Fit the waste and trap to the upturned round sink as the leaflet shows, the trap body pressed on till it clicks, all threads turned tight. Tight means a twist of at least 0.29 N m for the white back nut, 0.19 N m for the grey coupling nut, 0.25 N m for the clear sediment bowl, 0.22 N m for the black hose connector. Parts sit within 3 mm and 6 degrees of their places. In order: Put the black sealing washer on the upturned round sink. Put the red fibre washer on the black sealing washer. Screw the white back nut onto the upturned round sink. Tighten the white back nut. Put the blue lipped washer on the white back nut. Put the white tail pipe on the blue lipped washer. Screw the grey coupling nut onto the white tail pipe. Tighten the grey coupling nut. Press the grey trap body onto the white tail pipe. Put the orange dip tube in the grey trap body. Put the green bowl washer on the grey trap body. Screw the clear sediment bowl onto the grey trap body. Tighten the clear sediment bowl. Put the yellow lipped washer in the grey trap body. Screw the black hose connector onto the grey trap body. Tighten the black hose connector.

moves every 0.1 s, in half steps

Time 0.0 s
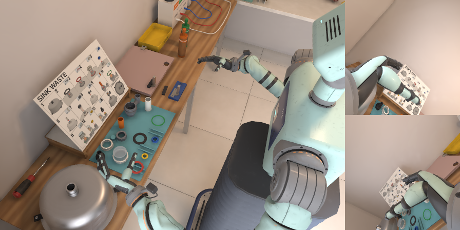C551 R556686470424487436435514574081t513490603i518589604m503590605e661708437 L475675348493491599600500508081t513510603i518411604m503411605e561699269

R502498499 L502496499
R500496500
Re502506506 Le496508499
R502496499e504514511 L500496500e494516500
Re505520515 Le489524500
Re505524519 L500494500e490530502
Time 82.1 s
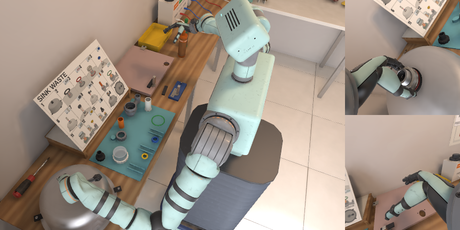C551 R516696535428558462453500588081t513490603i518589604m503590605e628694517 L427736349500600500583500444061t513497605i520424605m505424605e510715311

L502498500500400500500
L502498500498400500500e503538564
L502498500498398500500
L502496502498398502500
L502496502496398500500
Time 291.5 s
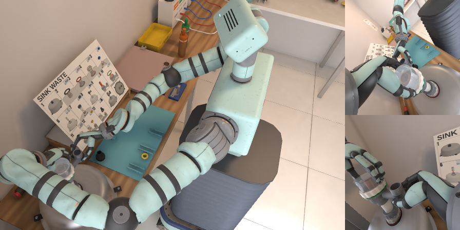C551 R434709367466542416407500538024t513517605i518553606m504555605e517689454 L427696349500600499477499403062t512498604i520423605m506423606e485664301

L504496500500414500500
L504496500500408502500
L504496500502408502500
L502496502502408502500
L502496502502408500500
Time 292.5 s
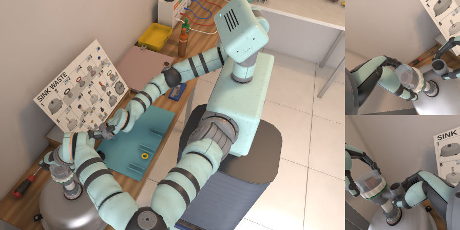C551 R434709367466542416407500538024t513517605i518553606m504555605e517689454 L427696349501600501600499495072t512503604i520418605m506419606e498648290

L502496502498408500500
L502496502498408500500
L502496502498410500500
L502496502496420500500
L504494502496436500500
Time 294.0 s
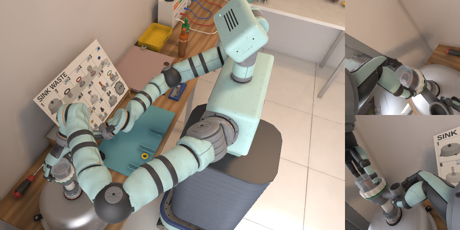C551 R434709367466542416407500538024t513517605i518553606m504555605e517689454 L427696349500600500557500582059t513497604i520425605m506425605e481652305

Lt500499500i500505500m500505500
Li499500500m500505500
Lt500495500i500501500m500501499
Lt500489500i500503500m500503499
Lt501483500i500506500m500505499
Li499507500m500506499
L502496500500504500500t501485499i499508500m500508499
L502496500500524500500
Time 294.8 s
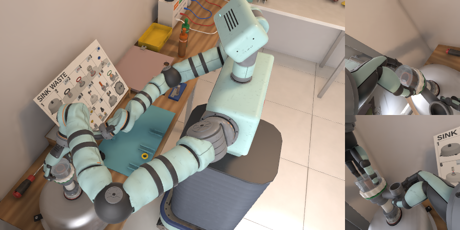C551 R434709367466542416407500538024t513517605i518553606m504555605e517689453 L427696349500600500558500581055t513494605i520427605m506427605e481652305

L502496500500546500500t500485499
L504498500502570500500m500507499e540508456
L504498500502588500500
L504498500500594502500
L504498502500596502500
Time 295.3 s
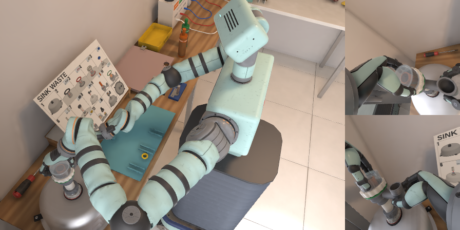C551 R435709367466542416407500538024t513517605i518552606m504555605e517689454 L427696349501600500596499527055t514495605i520427605m505427605e493652294

L504498502502598500500
L502498502502596500500
L502498500502596500500
L502498500502596500500
L502498500502594500500
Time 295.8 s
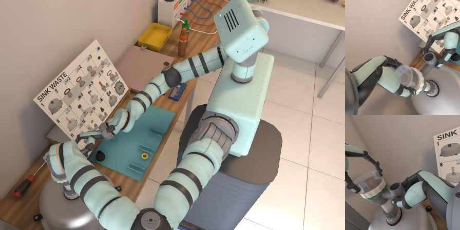C551 R434709367466542416407500538024t513517605i518552606m504555605e517689454 L427696349501600499585499447055t513494605i520427605m505427605e502646288

L502498500502594500500
L502498500502596500500
Rt502515497i500490497 L502498502500598500500
Rt502516496i499489496 L504498502500596500500
Rt501518496i499488496m500496499 L504498502500594498500
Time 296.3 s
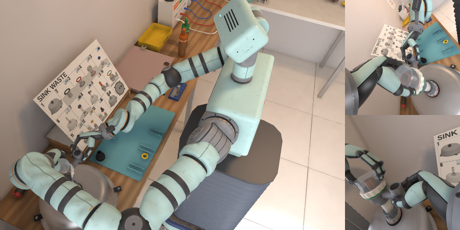C551 R434709367466542416407500538024t514517605i518552606m504555605e517689454 L427696348500600500502500400054t513494605i520427605m505427605e490662295

L504498502500584500500t498486499
L502496504500568500500
L502496502498538500500
Rt501515497i500489497m500497499
Rt501513497i500490497m500498499 L506496500500502500500
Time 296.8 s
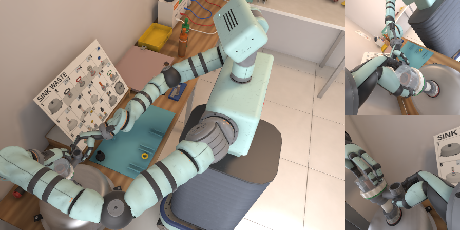C551 R434709367466542416407500538024t514517605i518553606m504555605e517689454 L427696349500600500455500411054t512494605i520427605m505427605e481664305

Rt501515497i499489496m500497499
Rt500512497i499491497m500498499 Lt501486499
Lt501493500i500504500m500504500
L502496502500498500500t501500500i500501500m500501500
L504496502500494500500t500501500i500499500m500499500
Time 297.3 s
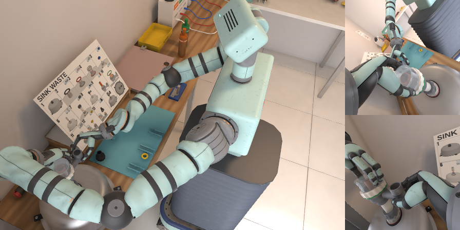C551 R434709367466542416408500538024t514517604i518553606m504555605e517689454 L427696349500600500455500411056t512495604i520426605m505426605e481664305

L504496500500490500500t500502500i500498500m500498500
L504496500500478500500t500502500i500497500m500498500
L504498500500460500500t500502500i500497500m500497500
L504496500500440500500t500507500i500493500m500494500
L504496500500422500500i500495500
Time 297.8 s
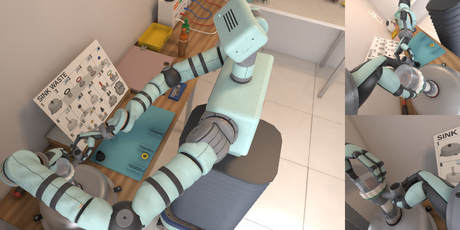C551 R434709367466542416407500538024t513517604i518552606m504555605e517689454 L427696349501600499492499400067t512500605i520420606m505421605e487663299

L504496500502412502500
L502496500502408502500t501501500
L502496502500406500500t501500500
L504496502500406500500
L504496502502408502500
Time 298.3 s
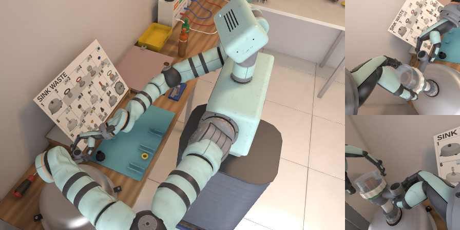C551 R434709367466542416408500538024t513517604i518552606m504555605e517689454 L427697349501600499572498431072t513503604i520419606m505418605e500650288

L504496502502408502500
L504496502500408502500
L502496502500408502500
L502496500500406502500
L502496500498406502500
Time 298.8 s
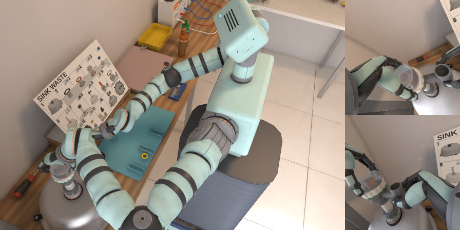C551 R434709367466542416408500538024t513517604i518552606m504555605e517689454 L427697349501600501599499513072t513503604i520419606m505418605e497649291

L502496502498406500500
L502496504498408500500
L502494502496414500500
L504494502496426500500
L504494502496450500500
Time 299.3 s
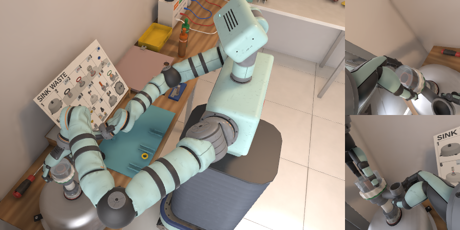C551 R434709367466542416408500538024t513517604i518552606m504555605e517689454 L427697349500600501565499576072t513503604i520419606m505418605e483653303

Rt502512498 L504494502496478500500
L504496500
hold
hold
L502496502500500500500t500497500i500503500m500503500
Lt500495500i500504500m500505500
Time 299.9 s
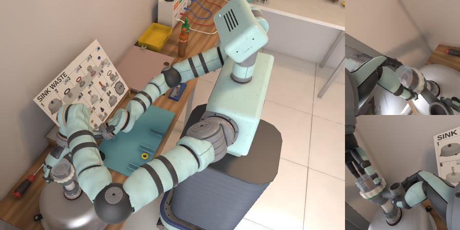C551 R434709367466542416408500538024t514517604i518552606m504555605e517689454 L427696349500600500557500582071t513502605i520419606m505419605e481652305

Lt500495500i500504500
Lt500495500i500504500m500505500
Lt500495500i500504500m500505500
Lt500498500i500504500m500505500
Lt500501500i500504500m500505500
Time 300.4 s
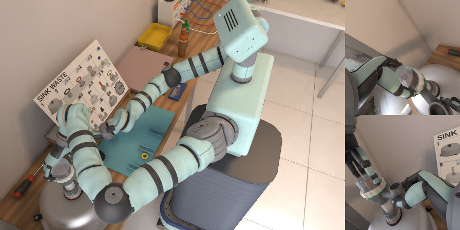C551 R434709367466542416407500538024t514517604i518553606m504555605e517689454 L427696349500600500557500582058t513497604i520426605m505426605e481652305

Li500504500m500501500
Li500504500
Lt500498500i499500500m500501500
Lt500489500i499503500m500505499
Lt501481500i499507500m500509499
L504496502500506500500t501477498i499510499m500511498
L504496502500526500500
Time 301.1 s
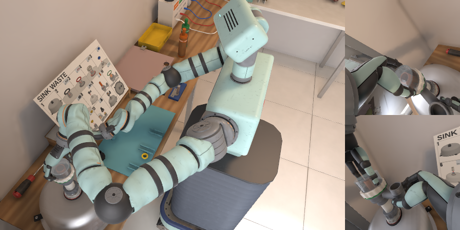C551 R434709367466542416407500538024t514517604i518552606m504555605e517689454 L427696349500600500559500581055t513495605i520428605m505428605e481652305

L504496500500548500500i499511499m500511498
L504496500500568500500
L504496500502584500500t500479498
L504496500502590500500t499479498
L504496502500590500500
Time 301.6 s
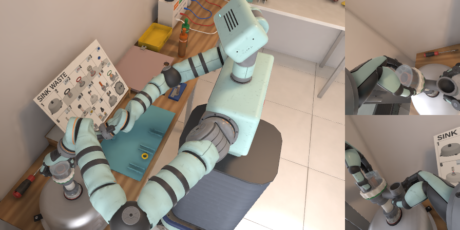C551 R434709367466542416407500538024t514517604i518552606m504555605e517689454 L427697349501600500596499528054t514495605i520428605m505428605e492653294

L504498502502590500500
L504498502502592500500
L504496502502590500500
L502496500502590500500
L500496500502590500500
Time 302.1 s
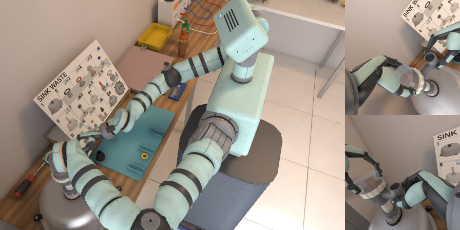C551 R434709367466542416407500538024t513517604i518552606m504555605e517689454 L427697349500600499584499445054t513495605i520428605m505428605e502647288

L500496500502588500500
L502496500502586500500
Rt500513497i499490496 L504496502502582498500
Rt500515497i499489496m500497499 L504496502500570498500
Rt501517496i499488495 L504496502500558500500
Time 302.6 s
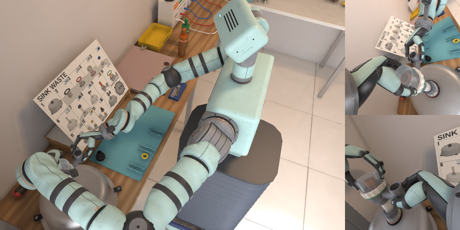C551 R435709367466542416407500538024t514516604i518551605m504554605e517689454 L427697349500600500522500402054t517494605i519427605m504429605e494660292

Rt501519496i499489496 L504496502500546500500t494480498i501513499m501511498
L506496502500534500500t491480497
Ri499491497 L508494502500520500500
Lt488480497
hold
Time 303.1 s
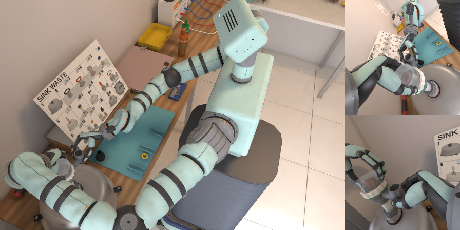C551 R435709367466542416407500538024t513515605i517549605m504553604e517690454 L427697349500600500498500400053t519494605i518427605m503430605e489663296

Lt487480497
Rt501514497i500494498m500500501 Lt491486499i501509500m501507499
Rt500504499i500498499m500500501 Lt497496500i501503500m501502500
Rt500499500i500501500m500501500e496488498 Lt501501500i500499500m500499500
Ri500502500m500502499 Lt501501500i500499500m501499500
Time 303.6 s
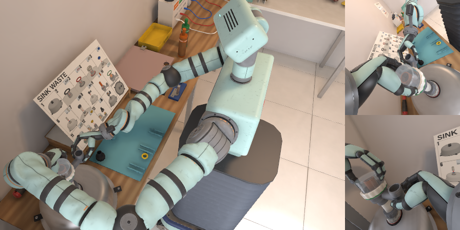C551 R434709367466542416408500538027t513512605i517550604m504553605e517689454 L427697349500600500497500400056t519496605i518426605m503428605e489663296

Rt500499500i500503500m500503499 Lt500502500i500498500m500498500
Rt500499500i500503500m500503500 Lt500502500i500498500m500498500
Rt500496500i500509501m500509501 Lt499506500i500494500m501493500
Rt499491500i500517501m500514501 Lt497505500i501495500m502491500
Rt499493500i500516501m500513501 Lt495504500m502493500
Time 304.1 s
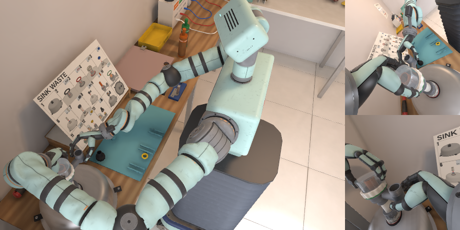C551 R434709367466542416408500538045t513506605i517563606m504565605e516688454 L427696349500600500496500400069t517501605i519420605m504420605e489663297

Rt500498500i500511500 Lm502498500
Rt500503500m500504500 Lt497500500i501500500
Rt500504500 Lt498500500
Ri500501500
hold
R504494504e494488504 L502492500
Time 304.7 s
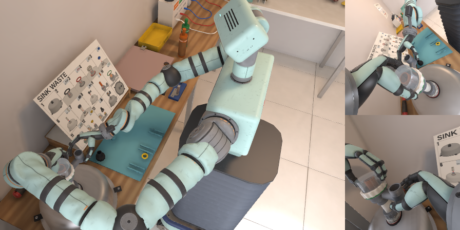C551 R434709367466542416407500538050t513507605i518570605m504571605e516688454 L427696349500600500496500400070t513502605i520420605m505420605e489663297

R509488516e489480521 L502478500
R516482531e490484542 L504460502
R524472549e497498560 L504444502
R531466564e502502572 L504444502
R531464566e506496574 L504464502
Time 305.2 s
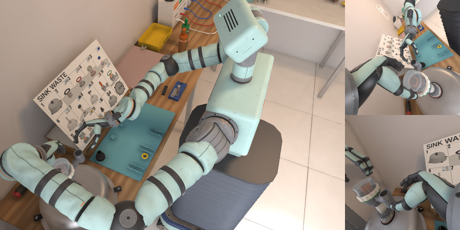C551 R439703380465542416408500538050t513508605i518570605m504571605e515686468 L427685349500600500496500400070t513502605i520420605m505420605e488658297

R525468557e507492560
R516482531e504494534
R508492508
hold
hold
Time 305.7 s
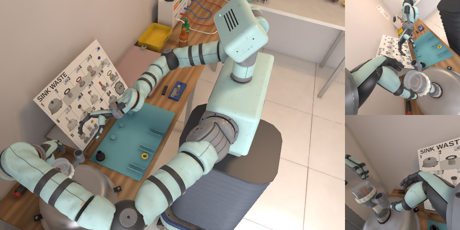C551 R442700385466542416408500538050t513508605i518570605m504571605e516685477 L427685349500600500496500400070t513502605i520420605m505420605e488658297

R518496535502504500500 L527494525500488500500t500497500i500504500m500503500
R536496570504508500500e527526557 L552496549500474500500t500492500i500510500m500509500
R548496587504508498500e541534568 L563516561500468500500t500489500i500512500m500512500
R549496593504508498500e544526572 L563536565500466500500t500490500i500505500
R547496595504510498500e544512574 L557548565500464500500t500496500i500504500
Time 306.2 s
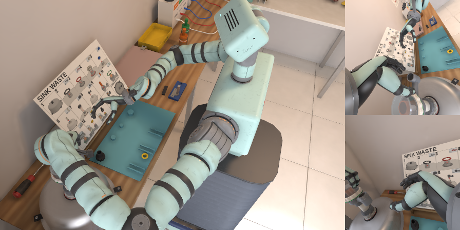C551 R452700406460546421411500545050t513508605i518570605m504571605e524691492 L440691363500600499522499403048t513491605i520430605m505431606e495654291

R547498593504510498500e546504574 L549554565502464500500t500497500i500502500
R545496594504510498500e552498575 L543556568502464500500t500496500i500504500m500503499
R543496596504510496500e556492573 L544554574502464500500t501483498i499509499m500509498
R541496598502510496500e561488569 L546552578502466500500t500499500i500501500m500501500
R539496598502512498500e563484567 L546550580502468500500i500498500m500498501
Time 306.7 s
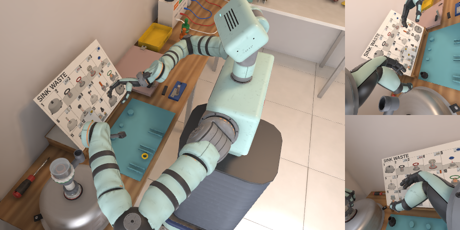C551 R461699429454549426415500553050t513508605i518570605m504571605e539691512 L450705380501600499551499414032t513481604i519437605m505437604e492660294

R535496600504512498500e565478563 L546552580500468500500m500495501
R531494602502512498500e569472560 L548554577500468500500
R529494602502512498500e571468554 L548556573502470502500
R527494602502512498500e574464548 L551560567502472502500
R527494600502514498500e574460542 L557562557500472500500
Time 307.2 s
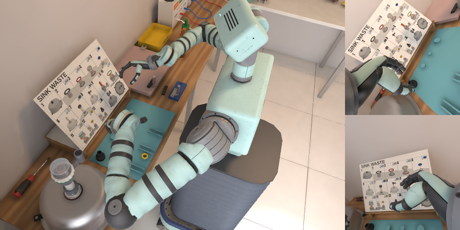C551 R469699461446552434423500563050t513508605i518570605m504571605e559683528 L464724402501600500575499434044t513489605i520432605m505432605e482681310

R527494600502514498500e574458536 L562564545500474500500e503592566
R531492598502514498500e576456532 L571564526500476502500
R537494596502514498500e579452526 L578564504500476500500
R541494592502514498500e579448520 L577566486500476500500
R545492590502514498500 L571568478500476500500
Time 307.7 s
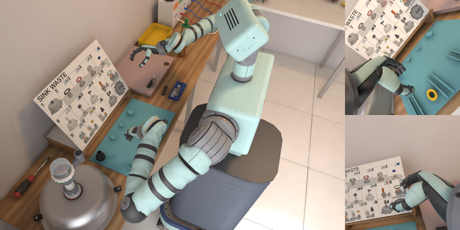C551 R479698488439554442432501573050t513508605i518570605m504571605e581669537 L483742405501600500589499454044t513489605i520432605m505432605e489704321

R552492587502514498500 L555566481500480500500
R556494585502514498500 L539560490500486500500
R560496583502514498500 L520536495
R562496579500512498500
R553494559500510500500e557444483 L500500498
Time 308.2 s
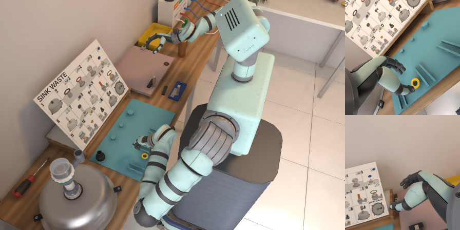C551 R494697512433555451441501581050t513508605i518570605m504571605e603651535 L490753403501600500592499462044t513489605i520432605m505432605e498713320

R540494540502508500500e535462484
R534496536502508498500e527462485 Le494498502
R534496534502506498500e523460483
R529496526502504500500e523474487
R525498519500504500500e523492489
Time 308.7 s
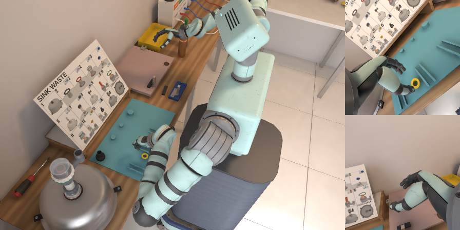C551 R503696521430556455446500584050t513508605i518570605m504571605e611641531 L490753403501600500592499462044t513489605i520432605m505432605e498712320

R523496519500504500500
R523496521500504500500
R523494521500504500500
R523496521500504498500
R525496521502504498500
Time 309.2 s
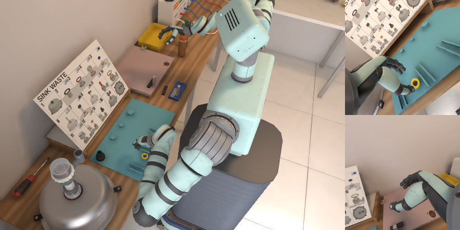C551 R509696528430557458449501586050t513508605i518570605m504571605e619644529 L490753403501600500592499462044t513489605i520432605m505432605e497713320

R536496534502506500500e541520486
R548494547502510500500e549522480
R536494534e535512484
hold
hold
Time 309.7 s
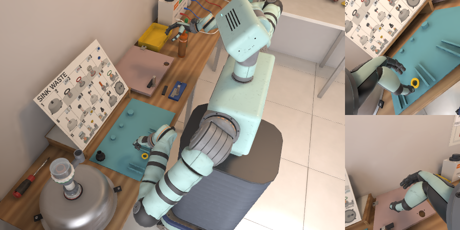C551 R516696536428557462453500588050t513508605i518570605m504571605e628648525 L490753403501600500592499462044t513489605i520432605m505432605e497713320

hold
hold
hold
R504494496 L502498496
R502494494 L500498494
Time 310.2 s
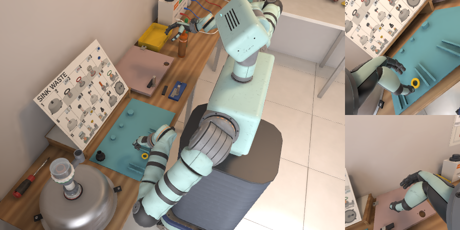C551 R516696536428557462453500588050t513508605i518570605m504571605e628648525 L490753403501600500592499462044t513489605i520432605m505432605e497713320

hold
hold
L500498498
hold
L500504498
L500522496
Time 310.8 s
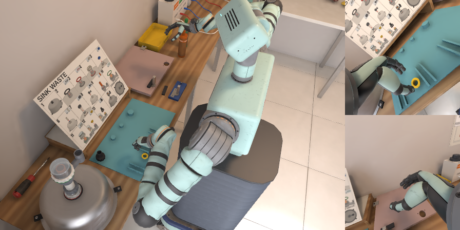C551 R516696535428557462453500588050t513508605i518570605m504571605e628648525 L490754403501600500592499462044t513489605i520432605m505432605e497712320

L502538496500498502500
L502540498
L502536498500500500500e500500502
L500526498
L500516498
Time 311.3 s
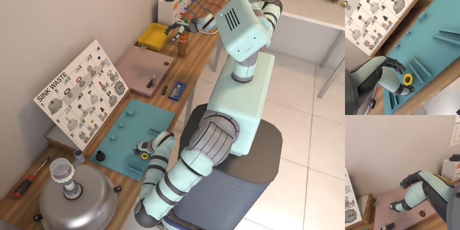C551 R516696535428558462453500588050t513508605i518570605m504571605e628648525 L490764403500600500593500462044t513489605i520432605m505432605e499713320

hold
hold
hold
Lt500494500i500504500m500505500
L502498498i500505500
Lt500494500m500505500
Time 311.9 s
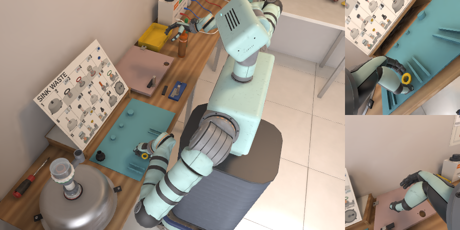C551 R516696535428558462453500588050t513508605i518570605m504571605e628648525 L490765403500600500593500462036t513484605i520436605m505436605e499714320

Lt500495500i500504500m500505500
Lt500495500i500504500m500505500
Li500504500m500505500
Lt500495500i500504500m500505500
Lt500499500i500504500m500501500
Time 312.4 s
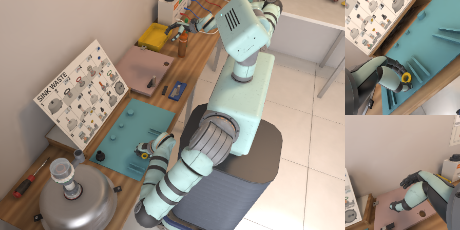C551 R516696535428558462453500588050t513508605i518570605m504571605e628648525 L490765403500600500593500462026t513480605i520441605m505442606e499714320

Li501500500
Lt500494499i500501500m500503499
Lt500489497i500502499m500505498
Lt500489497i499504499
L500492498t500489497i499505499m500506498
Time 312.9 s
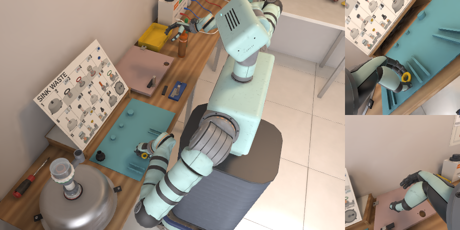C551 R516696535428558462453500588050t513508605i518570605m504571605e628648525 L490765403500600500593500462024t513478604i520441605m505442605e499714320

L500480498
L500468498t501491498
L500456498
L502456498e494494500
L502476498
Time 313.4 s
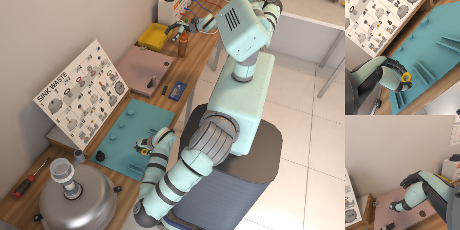C551 R516696535428557462453500588050t513508605i518570605m504571605e628648525 L490756403500600500593500462024t514478604i520441605m506442605e498713320

L500492498
hold
hold
L488466497502500500500
L474432499504500498500t500492498m500505499
L460420506504500498500t500493498i500504499e464470504
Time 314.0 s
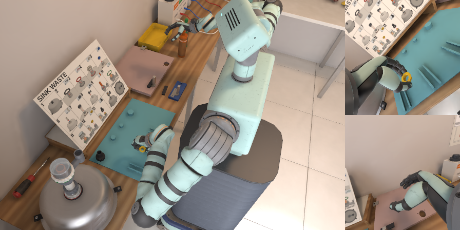C551 R516696535428557462453500588050t513508605i518570605m504571605e628648525 L487749403501600501593500462024t514478604i520441605m506442605e496710319

L447420511504500498500m500504499e453462510
L439422511504500498500t500493499e454456508
L436424507506500498500i499503500
L434426495
L435426481504500500500t500493499
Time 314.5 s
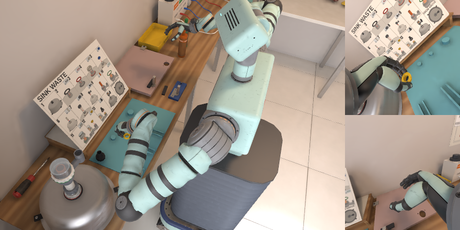C551 R516696535428557462453500588050t513508605i518570605m504571605e628648525 L472730405502600505593500462024t513479605i520442605m506443606e484698320

L440428465506500498500
L446430453506500498500t500494499i500502499m500503499
L451434441506500498500t499495499
L455436434506500498500t499496499m500502499
L458440430506500498500t500494499m500503499
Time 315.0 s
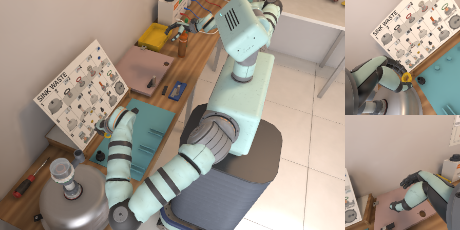C551 R516696535428557462453500588050t513508605i518570605m504571605e628648525 L455710392504599511593500462025t513479605i520442605m506442606e485679305

L460444428506500498500
L458444426506498498500t501493499
L456446426506498498500e542446454
L451452431506500498500e534462470
L447462439506500498500i499503500
